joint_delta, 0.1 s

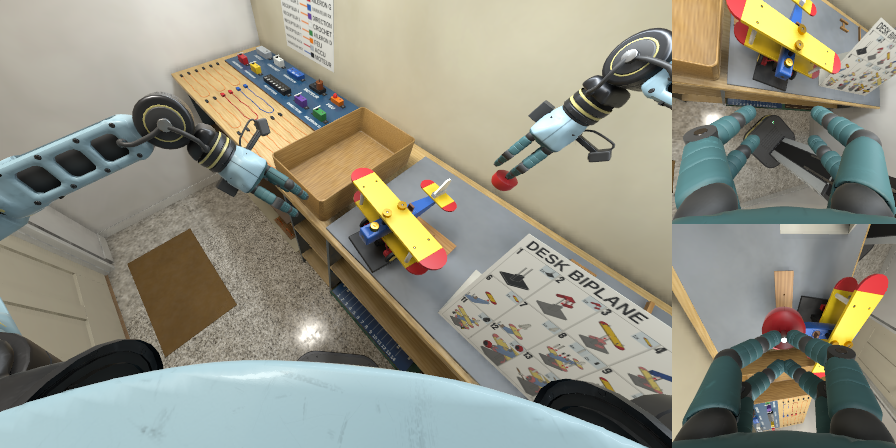R joints 112 59 -114 78 -64 80 60, 539 -340 323, 5 27 -96, -70 69 16, 4, tips 18 -10 130, 19 10 131, -19 5 130, -19 -5 130. L joints 70 69 -68 123 -72 64 -78, 412 123 323, 6 -62 -78, -61 -64 46, 56, tips 19 35 131, 19 -37 131, -19 -36 131, -19 36 131. Torso joints 856. Base. Head 5 57. Camera 123 5 692, 54 4 -84, 8 -100 0

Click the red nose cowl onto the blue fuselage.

R470467553425639551473496t500513494i500478489m500481490r500519490 L443458500461548372548493t500499500i500503500m500503500r500497500 B500500500
